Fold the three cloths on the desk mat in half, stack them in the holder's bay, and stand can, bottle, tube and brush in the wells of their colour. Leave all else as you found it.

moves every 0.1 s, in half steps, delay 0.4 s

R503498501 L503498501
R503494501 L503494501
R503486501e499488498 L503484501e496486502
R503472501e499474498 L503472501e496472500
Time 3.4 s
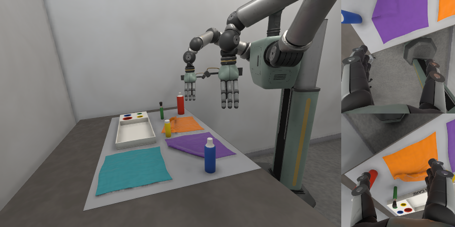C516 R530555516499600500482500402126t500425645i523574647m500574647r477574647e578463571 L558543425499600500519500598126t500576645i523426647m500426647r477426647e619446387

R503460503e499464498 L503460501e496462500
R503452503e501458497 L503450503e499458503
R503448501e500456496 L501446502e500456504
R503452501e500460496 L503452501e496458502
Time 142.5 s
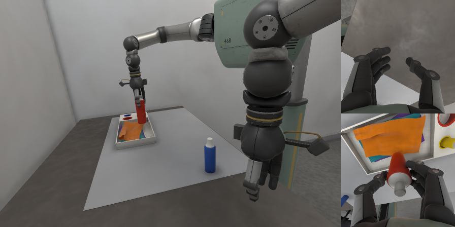C516 R449553488501600501496499600046t500469645i523525646m500533647r477526646e494460540 L542567325500600500434500425035t500527645i523475647m500475647r477475647e594461285

R437496578
R439496573503502501500
R445496566503504501500
R461496551
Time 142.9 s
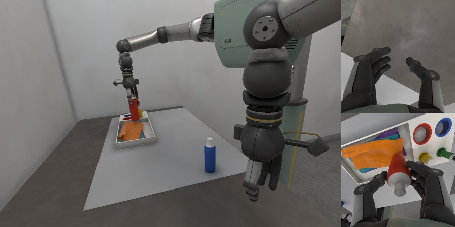C516 R434554505501600501499499600046t500469645i523525646m500533647r477526646e493460539 L542567325500600500434500425035t500527645i523475647m500475647r477475647e594461285

R475496534
R488496518
hold
hold
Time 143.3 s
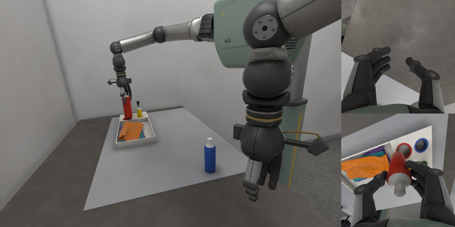C516 R421553521502600502501498600046t500469645i523525646m500533647r477526646e488459534 L542567325500600500434500425035t500527645i523475647m500475647r477475647e594461285

hold
hold
hold
R505496496
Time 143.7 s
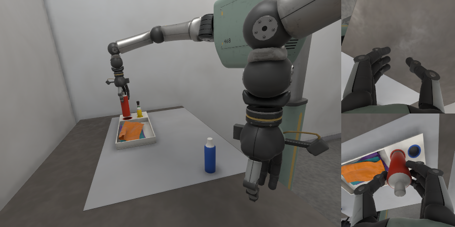C516 R419553524501600502501498600046t500469645i523525646m500533647r477526646e487460533 L542567325500600500434500425035t500527645i523475647m500475647r477475647e594461285

hold
hold
hold
R504506498
R506516498
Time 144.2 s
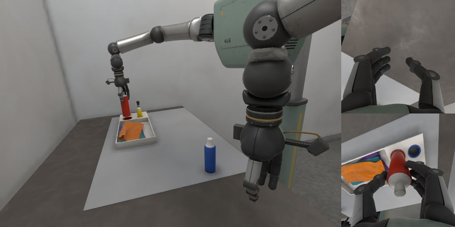C516 R419553524501600502501498600046t500469645i523525646m500533647r477526646e487459533 L542567325500600500434500425035t500527645i523475647m500475647r477475647e594461285

R506520498
R504518498
R502516499
R502516499
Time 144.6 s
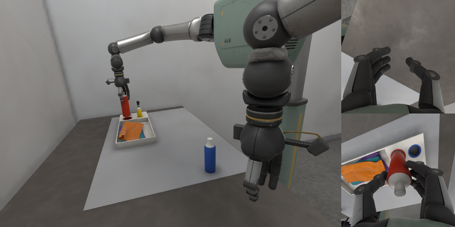C516 R419555524501600502501498600046t500469645i523525646m500533647r477526646e487460533 L542567325500600500434500425035t500527645i523475647m500475647r477475647e594461285

R504520498
R504522498
R502522499
R502520499
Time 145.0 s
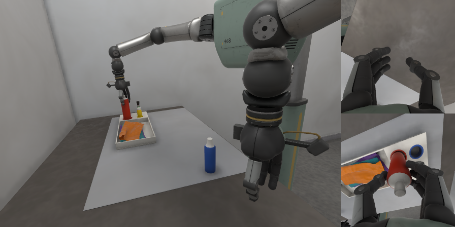C516 R419559524501600502501498600046t500469645i523525646m500533647r477526646e487462532 L542567325500600500434500425035t500527645i523475647m500475647r477475647e594461285

hold
R504500500m500489498r500498500
hold
hold
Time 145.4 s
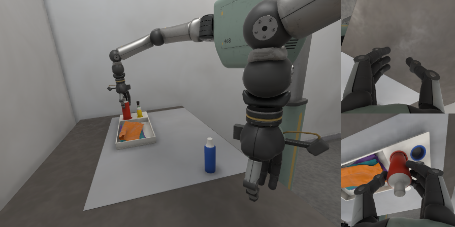C516 R419565524501600502501498600046t500469645i523525646m500533647r477526646e486464531 L542567325500600500434500425035t500527645i523475647m500475647r477475647e594461285

R502500499t500505499m500492499r500499500
Rt500502500m500497500
Rt500499500m500501500r500501500
Ri500501500
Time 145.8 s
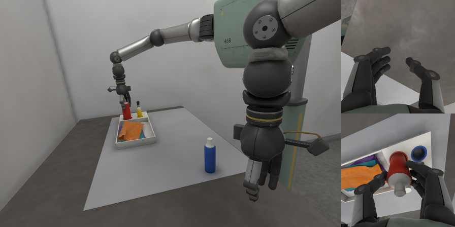C516 R419566524501600502501498600046t500469645i523525646m500533647r477526646e486464531 L542567325500600500434500425035t500527645i523475647m500475647r477475647e594461285

Rt500499500i500502500m500501500r500502500
Rt500498500
Rt500496500i500504500m500503500r500503500
Rt500493500i500509500m500507500r500509500
Rt500493500i500511500m500508499r500510500
R502496499m500504499
Ri500505501m500500499
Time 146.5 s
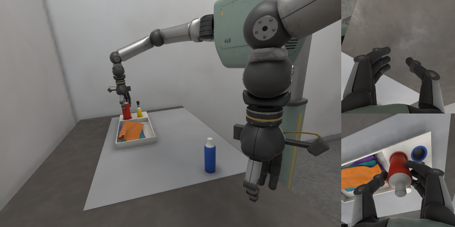C516 R419566524501600502501498600050t500467645i523527646m500536647r477528646e486464531 L542567325500600500434500425035t500527645i523475647m500475647r477475647e594461285

Rm500498500
R502494499m500497500
R502480499
R504460498e503480501
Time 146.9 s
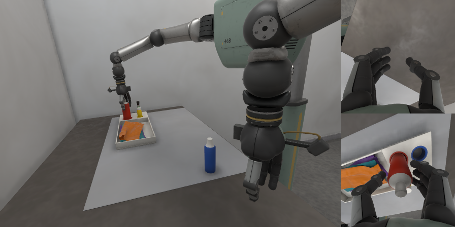C516 R419566524501600502501498600063t500461645i523537646m500542646r477537646e486464531 L542567325500600500434500425035t500527645i523475647m500475647r477475647e594461285

R504432500
R506414498500502500500t500502500i500498500m500498500r500498500
R519418479i500499500m500499500r500499500
R537438454502504499500t500505499i500497499m500498500r500497500
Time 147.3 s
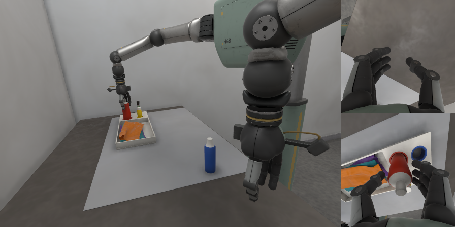C516 R419564524501600502501498600061t500460645i523538647m500539646r477538646e486462532 L542567325500600500434500425035t500527645i523475647m500475647r477475647e594461285

R553466435502506499500t500501500i500499500m500498500r500499500
R563492422500506500500t500503500i500498500r500498500
R566504418500506500500t500499500i500500501r500500501
R566506418500508500500e503496503
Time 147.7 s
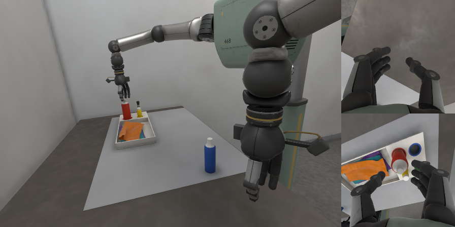C516 R422547521501600502502498600059t500461645i523537647m500538646r477537646e490457536 L542567325500600500434500425035t500527645i523475647m500475647r477475647e594461285

R566506418497508499500
R567506416497506499500
R567506418499506498500i500500499
R567506418500506500500
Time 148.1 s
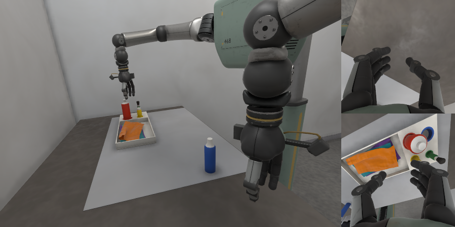C516 R435546504501600503507497600055t500463645i523536647m500537646r477536647e494458540 L542567325500600500434500425035t500527645i523475647m500475647r477475647e594461285

R566506418498508501500
R566506418498508501500
R566504418497506499500r500500499e469488461
R566504418499506498500e463484453
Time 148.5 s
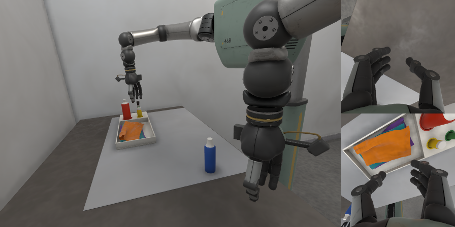C516 R449547485501600502512497599056t500462645i523536647m500537646r477536647e492457538 L542567325500600500434500425035t500527645i523475647m500475647r477475647e594461285

R565506417500508500500e458478442
R566506418498508501500e460476430
R564504419498506501500e461476427
R566506418498506501500
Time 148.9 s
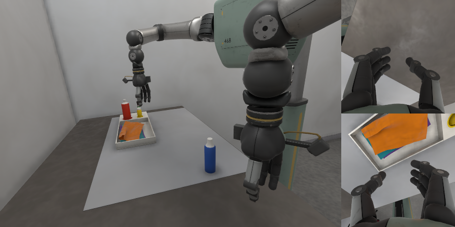C516 R463549467501600502517498599056t500462645i523536646m500537646r477536647e485455530 L542567325500600500434500425035t500527645i523475647m500475647r477475647e594461285

R566506418499508498500
R566506418499508498500
R566504418498506501500
R566506418498506501500e478498390
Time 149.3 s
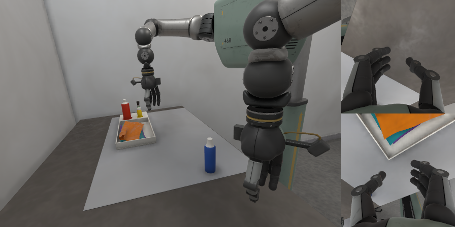C516 R477550449500600502522498598056t500462645i523536646m500537646r477536646e476451513 L542567325500600500434500425035t500527645i523475647m500475647r477475647e594461285

R566506418498508501500
R566504418498508501500
R566504420500506500500
R564506421499506498500
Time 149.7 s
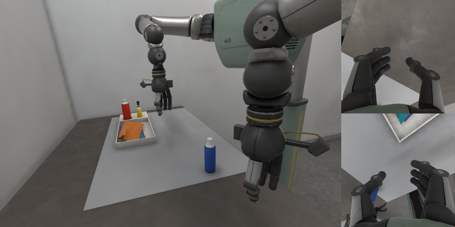C516 R491552431500600501527499596056t500462645i523536646m500537646r477536646e470451490 L542567324500600500434500425035t500527645i523475647m500475647r477475647e594461285

R564506421497508499500
R564506419498508501500e527492389
R564506419498506501500e541480385
R563504422498506501500e543492400
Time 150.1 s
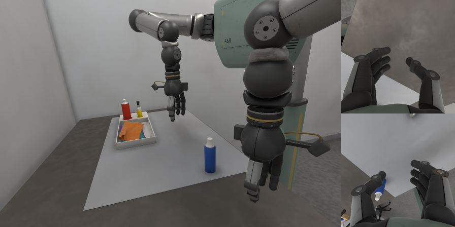C516 R506553413500600502532499595056t500462645i523536646m500537646r477536646e470453465 L542567324500600500434500425035t500527645i523475647m500475647r477475647e594461285

R562506426498506501500e543508411
R555504434497506499500
R544502449
R527502467500504500500
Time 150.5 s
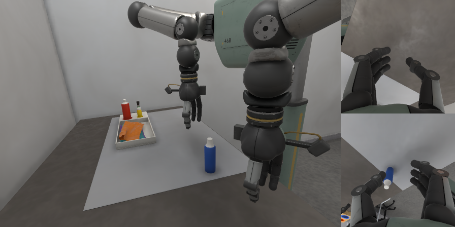C516 R520555395500600501537499593056t500462645i523536646m500537646r477536646e478451440 L543567324500600500434500425035t500527645i523475647m500475647r477475647e594461285

R514500486
hold
hold
hold
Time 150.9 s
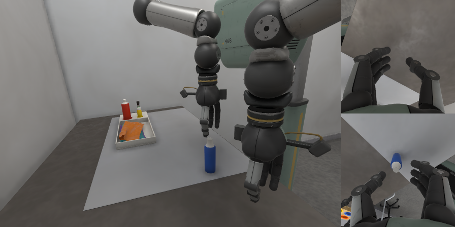C516 R530556381500600500541500591056t500462645i523536646m500537646r477536646e485453427 L543567324500600500434500425035t500527645i523475647m500475647r477475647e594461285

hold
hold
R502500504
R500500504
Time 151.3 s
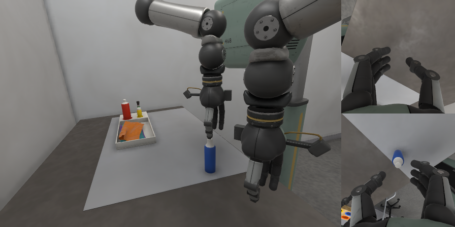C516 R531556380500600501542499591056t500462645i523536646m500537646r477536646e485454427 L542567324500600500434500425035t500527645i523475647m500475647r477475647e594461285

hold
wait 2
R496512506
R490526508
R492542506
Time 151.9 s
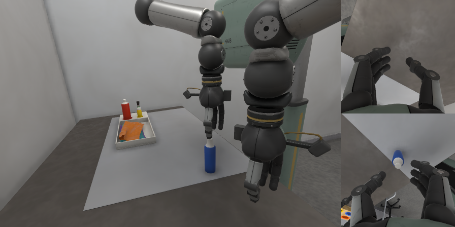C516 R531556380500600500542500591056t500462645i523536646m500537646r477536646e485454427 L542567324500600500434500425035t500527645i523475647m500475647r477475647e594461285

R495556504
R500562504
R501558502
R503546501
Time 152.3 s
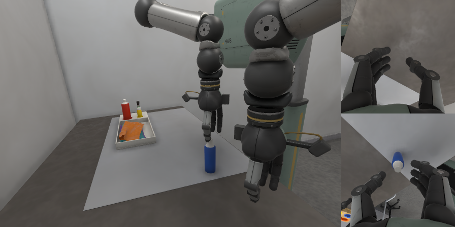C516 R529562381500600501542500591056t500462645i523536646m500537646r477536646e485457427 L543567324500600500434500425035t500527645i523475647m500475647r477475647e594461285

R502532504
R502516504
hold
hold
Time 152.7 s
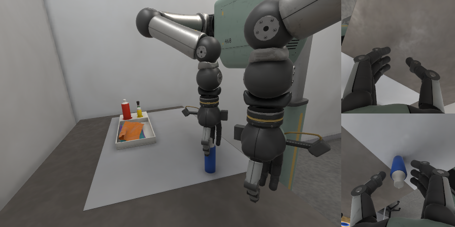C516 R529575381500600501542499591056t500462645i523536646m500537646r477536646e485466426 L543567324500600500434500425035t500527645i523475647m500475647r477475647e594461285

Rt500501500i500499500m500498500r500499500
Rt500505500i500495500m500495500r500495500
Rt500508500i500492500m500492500r500492500
Rt500511500i500489500m500489500r500489500
Rt500505500i500497500m500497500r500497500
Rt500504500i500499500m500498500r500499500
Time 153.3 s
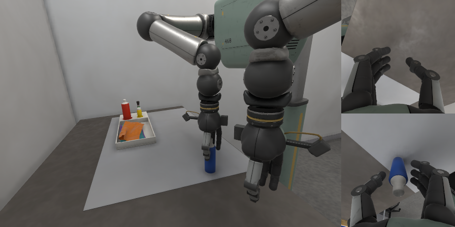C516 R529577381500600501542500591056t500463645i523536646m500536646r477536646e486467425 L543567324500600500434500425035t500527645i523475647m500475647r477475647e594461285

Rt500501500i500499500m500499500r500499500
Rt500504500i500496500m500495500r500496500
Rt500504500
Rt500504500i500496500m500499500r500496500
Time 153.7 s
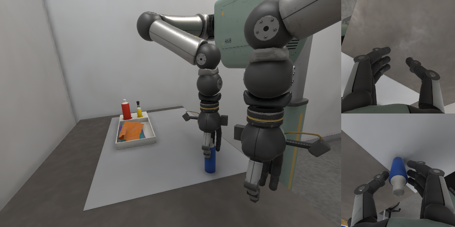C516 R529577381500600501542500591040t500471645i523528646m500528646r477528646e486467425 L543567324500600500434500425035t500527645i523475647m500475647r477475647e594461285

Rt500501500i500501500r500501500
Rt500504499i500499500m500497499r500499500
R501496502t500505499m500495499
R501484502
R501468502t500506498i500498499m500494499r500498499
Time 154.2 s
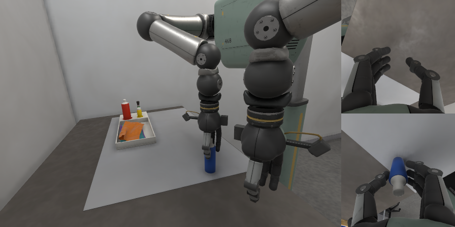C516 R529577381500600501542500591036t500473645i523525646m500527647r477525646e486467426 L543567324500600500434500425035t500527645i523475647m500475647r477475647e594461285

R501452502i500498500r500498500
R502440504m500493499
R500448504t500505499
R501462502i500499500r500499500e498470505
R501480502m500492498
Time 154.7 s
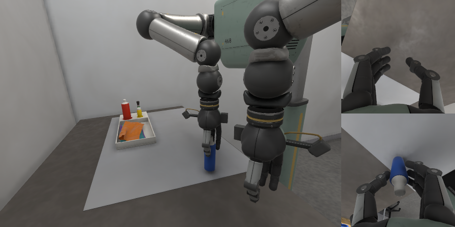C516 R529572381500600500542500591035t500475645i523523646m500527647r477523646e485463426 L542567324500600500434500425035t500527645i523475647m500475647r477475647e594461285

hold
hold
R487498516
R472496531
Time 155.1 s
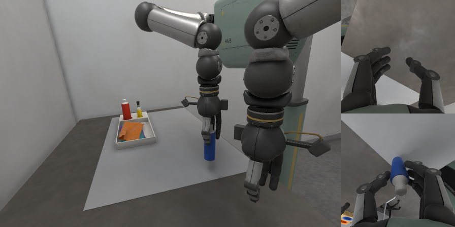C516 R529562381500600500542500591034t500475644i523522646m500528647r477522646e484457428 L542567324500600500434500425035t500527645i523475647m500475647r477475647e594461285

R453492548
R439490562500502500500
R430490571
R427490574502502499500
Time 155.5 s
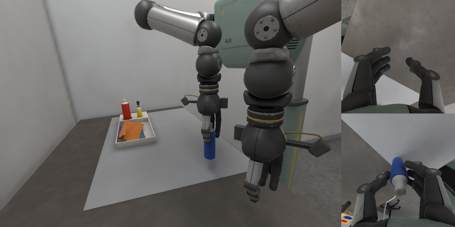C516 R527562383500600501542499591034t500475645i523522646m500527647r477522646e482457431 L543567324500600500434500425035t500527645i523475647m500475647r477475647e594461285

R427490574502504499500e471480592
R427490574
R427490574501502502500
R428490576503502501500
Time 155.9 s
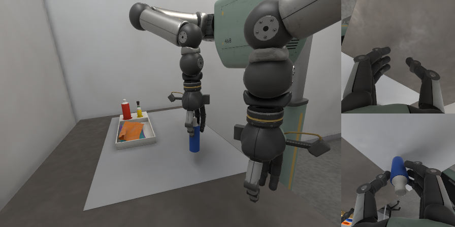C516 R513561396500600501543500590034t500475645i523522646m500527647r477522646e474454449 L542567324500600500434500425035t500527645i523475647m500475647r477475647e594461285

R426490577502504499500
R425490575e502486592
R425490575503502501500
R429488573503502501500
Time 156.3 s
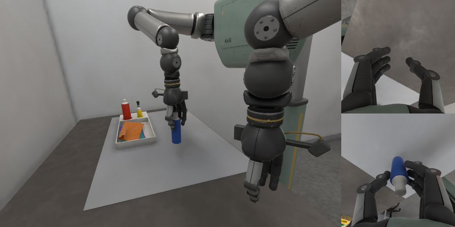C516 R497559412500600501545499589034t500475645i523522646m500527647r477522646e469450471 L543567324500600500434500425035t500527645i523475647m500475647r477475647e594461285

R427488574
R427490574500504500500
R427490574
R427490574503502501500e519494555
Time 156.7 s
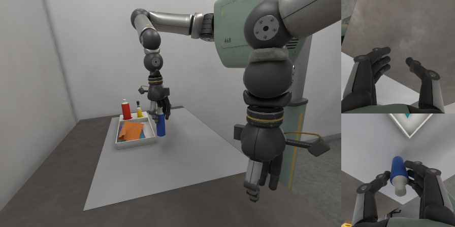C516 R481557428500600503546497589034t500475645i523522646m500527647r477522646e470448491 L542567325500600500434500425035t500527645i523475647m500475647r477475647e594461285

R426488572503502501500e518492542
R428490571503504501500e516496539
R427490574
R427488574
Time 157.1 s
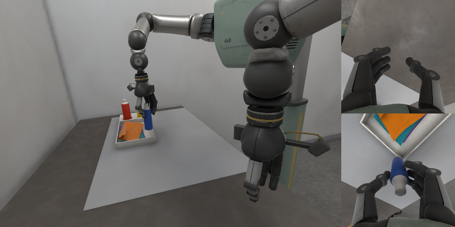C516 R464555444501600503548497588034t500475645i523522646m500527647r477522646e475448507 L542567325500600500434500425035t500527645i523475647m500475647r477475647e594461285

R426488572500502500500e509518527
R426490572503504501500
R429492573503504501500
R428488571
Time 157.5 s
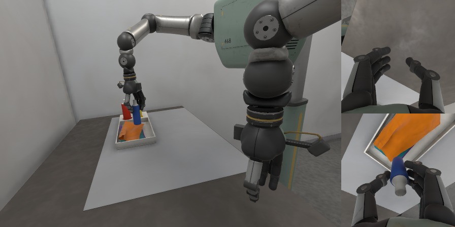C516 R447553460501600504550496587034t500475645i523522646m500527647r477522646e478448516 L542567325500600500434500425035t500527645i523475647m500475647r477475647e594461285

R429488573503502501500
R429490573503504501500
R428490571
R428490571501502502500
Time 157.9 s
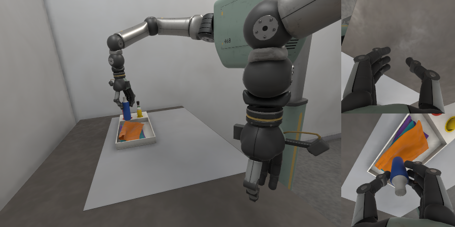C516 R431551476501600505552496585034t500475645i523522646m500527647r477522646e479450519 L542567325500600500434500425035t500527645i523475647m500475647r477475647e594461285

R433492573
R440500575503502503500
R450506577504502505500e480536463
R459510578504500505500e482548462
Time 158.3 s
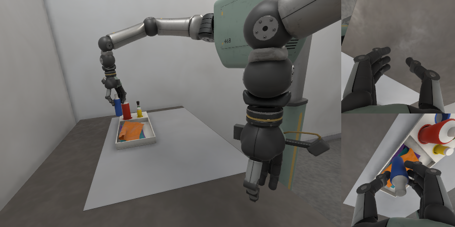C516 R415550492501600505553495584034t500475645i523522646m500527647r477522646e477451514 L542567325500600500434500425035t500527645i523475647m500475647r477475647e594461285

R475512580
R490510576503500503500
R507504573
R520502568
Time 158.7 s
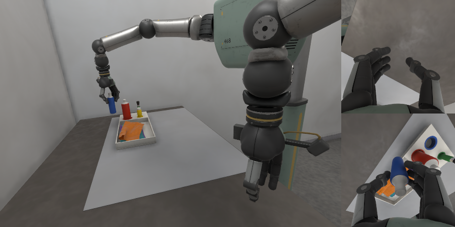C516 R402550509500600507554494584034t500475645i523522646m500527647r477522646e473458507 L542567325500600500434500425035t500527645i523475647m500475647r477475647e594461285

R525502565e511510537
R528504562e514512533
R531510552498502501500e514512533
R534518540497502497500e513510525 Le493496499
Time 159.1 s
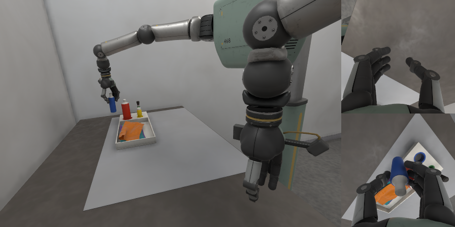C516 R400553525499600509554493584034t500475645i523522646m500527647r477522646e474462509 L542567325500600500434500425035t500527645i523475647m500475647r477475647e594461285

R539528527496500495500e512512523
R538528514495500493500e511512521 Le500504500
R534522509494500496500e510510518
R530520509496500495500e506512510 Le499506498
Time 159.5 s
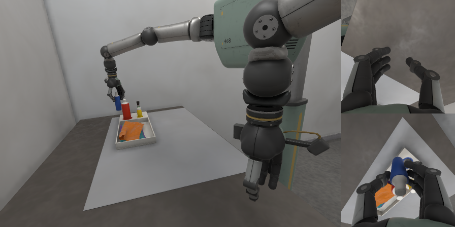C516 R405555538498600507555495583034t500475645i523522646m500527647r477522646e477464518 L542566325500600500434500425035t500527645i523475647m500475647r477475647e594460285

R518508506
R511504500
hold
R504496498
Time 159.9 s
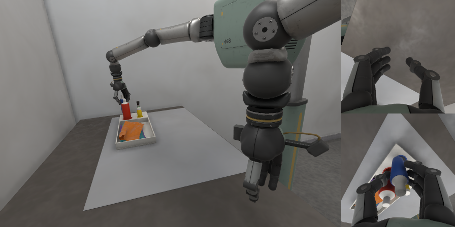C516 R412562541502600504554496584034t500475645i523522646m500527647r477522646e480466523 L542566325500600500434500425035t500527645i523475647m500475647r477475647e594460285

R504498498
R504506500
R507516501i500499500m500491498r500499500
R506518500
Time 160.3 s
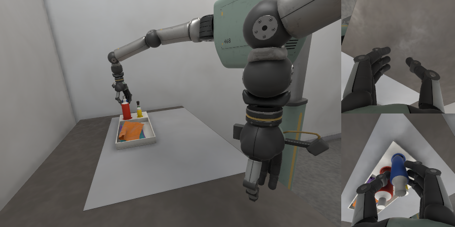C516 R414563542504600503554495584034t500475645i523522646m500527647r477522646e480466523 L542567325500600500434500425035t500527645i523475647m500475647r477475647e594461285

R504516500e494524490
R504514498e491524489
R504516498e493518488
R504520498e491516489
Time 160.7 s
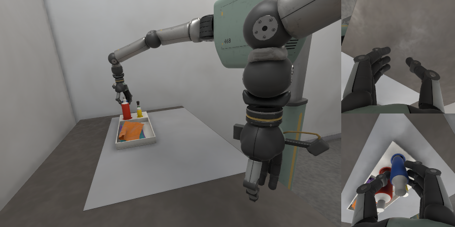C516 R414566542504600503554495584034t500475645i523522646m500527647r477522646e480468523 L542567325500600500434500425035t500527645i523475647m500475647r477475647e594461285

R504524498e492520486
R504524498e492520486
R504520498e493518488
R504508498e494510492
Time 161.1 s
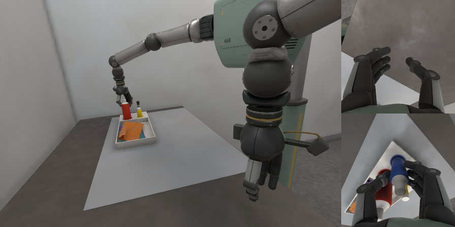C516 R414570542504600503554495584034t500475645i523521646m500527647r477521646e480472521 L542567325500600500434500425035t500527645i523475647m500475647r477475647e594461285

R504502498e497508493
Re497508493
hold
hold
